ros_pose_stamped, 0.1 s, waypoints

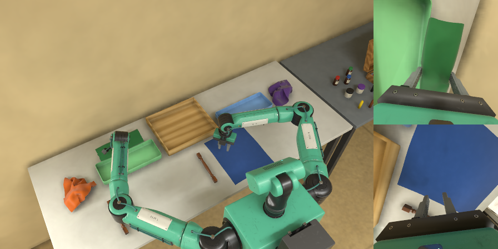R 560 -110 73, 0 -1 -100, -76 -65 1, 35. L 839 385 72, 50 3 -87, 87 5 50, 71. Base. Camera -326 536 1566, 58 -28 -77, -46 -89 -2
right_pose: {position: {x: 0.5601, y: -0.1095, z: 0.0730}, orientation: {x: 0.909, y: -0.417, z: 0.000, w: 0.005}}
right_gripper: {position: 0.0351}
left_pose: {position: {x: 0.8395, y: 0.3845, z: 0.0724}, orientation: {x: 0.663, y: 0.703, z: 0.190, w: 0.175}}
left_gripper: {position: 0.0710}
base: {forward: 0.0000, left: 0.0000, turn_left: 0.000}

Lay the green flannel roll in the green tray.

right_pose: {position: {x: 0.5601, y: -0.1099, z: 0.0729}, orientation: {x: 0.907, y: -0.422, z: 0.001, w: 0.003}}
left_pose: {position: {x: 0.8323, y: 0.3837, z: 0.0684}, orientation: {x: 0.664, y: 0.701, z: 0.190, w: 0.177}}
left_gripper: {position: 0.0619}
base: {forward: -0.0002, left: 0.0004, turn_left: 0.000}
